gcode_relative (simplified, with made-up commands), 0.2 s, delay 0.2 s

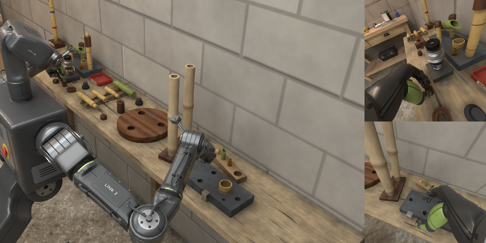R 459 -300 142, -1 42 -91, 100 0 -1, 56, tips 15 11 125, 24 82 126, 6 82 125, -10 40 66, -21 39 59. L 466 731 44, 31 0 -95, -2 -100 0, 11, tips 15 -33 124, 24 -59 126, 6 -59 125, -10 -40 64, -21 -39 57. Base. Camera -299 -1071 971, 57 63 -53, 76 -65 4

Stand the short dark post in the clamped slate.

T1 G91 G1 X-11.9 Y18.5 Z1.0 A5.6 B0.9 C-0.5 S45.9
T1 M100 (index) 0.3 0.3 0.0
T1 M100 (middle) 0.0 0.3 0.0
T2 G91 G1 X1.0 Y-12.4 Z23.9 A-3.7 B-0.3 C-0.5 S0.0
T2 M100 (ring) 0.1 0.0 -1.8
T2 M100 (little) -0.4 0.2 -1.6
